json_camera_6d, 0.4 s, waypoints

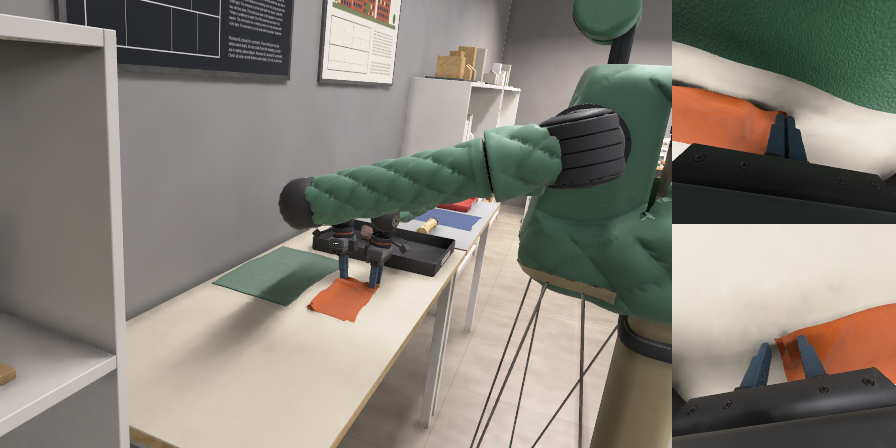R 120 180 1584, -13 96 26, -39 19 -90, 37. L 25 160 1623, 3 99 10, 40 -11 91, 2. Base. Camera 618, 8 -96 -28
{"right": {"position": [0.120, 0.180, 1.584], "rotation": [0.912, 0.218, -0.347, -0.389, 0.189, -0.902], "gripper": 0.037}, "left": {"position": [0.025, 0.160, 1.623], "rotation": [-0.918, -0.013, 0.397, 0.396, -0.107, 0.912], "gripper": 0.002}, "base": [0.000, 0.000, 0.000]}

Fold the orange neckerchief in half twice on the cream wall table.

{"right": {"position": [0.121, 0.185, 1.586], "rotation": [0.912, 0.219, -0.347, -0.389, 0.190, -0.901], "gripper": 0.037}, "left": {"position": [0.026, 0.160, 1.624], "rotation": [-0.918, -0.013, 0.397, 0.396, -0.106, 0.912], "gripper": 0.004}, "base": [0.000, 0.000, 0.000]}
